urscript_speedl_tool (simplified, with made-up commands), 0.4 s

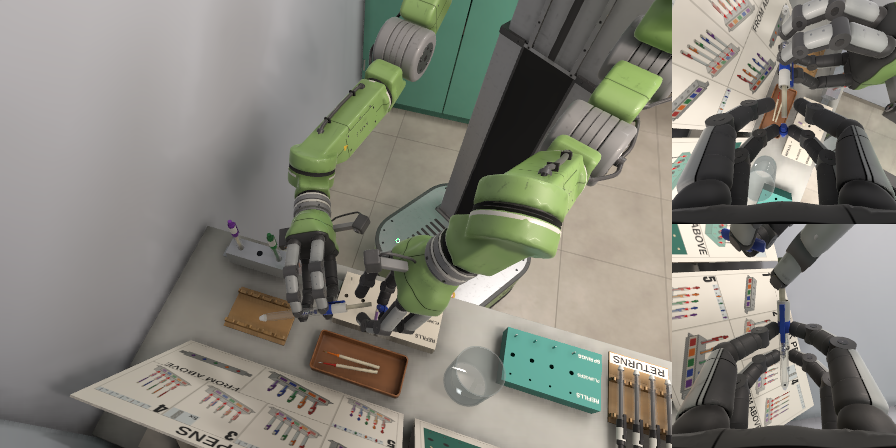R -43 581 211, 3 0 -100, -24 -97 -1, 7, tips 18 -11 146, 18 12 146, -18 11 146, -18 -11 146. L 44 568 209, -47 88 -1, -3 0 100, 20, tips 18 18 146, 18 -18 146, -18 -12 149, -18 12 149. Base. Camera 833, -1 86 51, 100 2 0

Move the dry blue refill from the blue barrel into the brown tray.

right: speedl(in_tool([0.000, 0.000, 0.000, 0.00, 0.00, 0.00]), a=5)
right: rq_move(255)
right: set_thumb([0.000, 0.000, 0.000])
right: set_index([0.000, 0.000, 0.000])
right: set_middle([0.000, 0.000, 0.000])
right: set_ring([0.000, 0.000, 0.000])
left: speedl(in_tool([0.000, 0.000, 0.000, 0.00, 0.00, 0.00]), a=5)
left: rq_move(241)
left: set_thumb([0.000, -0.027, -0.001])
left: set_index([0.000, 0.025, 0.000])
left: set_middle([0.000, -0.029, 0.010])
left: set_ring([0.000, 0.029, 0.010])
set_base([0.000, 0.000, 0.000])
